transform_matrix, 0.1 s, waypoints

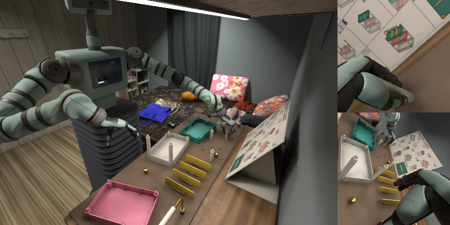R 421 -212 1020, 5 7 -100, 61 78 9, 81, tips 13 -10 103, 18 89 104, 3 90 105. L 653 317 847, 0 0 -100, -99 -13 0, 13, tips 13 -25 105, 18 -51 106, 3 -51 106. Base. Camera 852 -509 1374, -53 72 -44, 81 59 -2
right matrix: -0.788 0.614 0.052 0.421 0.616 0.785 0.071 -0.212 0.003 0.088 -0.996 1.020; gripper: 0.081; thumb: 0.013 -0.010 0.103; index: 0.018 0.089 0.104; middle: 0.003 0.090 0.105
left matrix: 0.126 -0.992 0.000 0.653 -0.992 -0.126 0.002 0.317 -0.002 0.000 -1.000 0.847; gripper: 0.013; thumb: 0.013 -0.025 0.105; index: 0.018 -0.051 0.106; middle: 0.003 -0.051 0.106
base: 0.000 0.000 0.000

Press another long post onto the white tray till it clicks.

right matrix: -0.785 0.617 0.052 0.422 0.619 0.782 0.065 -0.212 0.000 0.083 -0.997 1.020
left matrix: 0.124 -0.992 0.003 0.653 -0.992 -0.124 0.000 0.317 0.000 -0.004 -1.000 0.847; gripper: 0.000; thumb: 0.013 -0.030 0.105; index: 0.018 -0.047 0.106; middle: 0.003 -0.049 0.105
base: 0.000 -0.001 0.000
